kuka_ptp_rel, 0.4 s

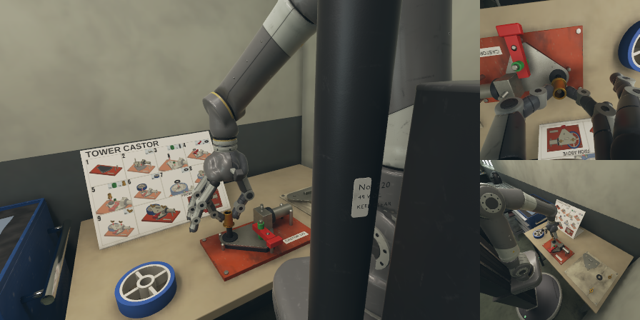R joints -17 1 23 127 -13 60 -82, 345 257 100, -2 5 -100, -23 97 5, 17, tips 0 -22 175, 30 95 176, 0 18 177, -30 94 176. Torso joints 678. Base. Camera -244 256 435, 95 -7 -31, -9 -99 -6

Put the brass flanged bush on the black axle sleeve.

PTP_REL {A1 0.02, A2 0.38, A3 -0.04, A4 0.33, A5 0.10, A6 -0.81, A7 0.25}
GRIP(2.4)
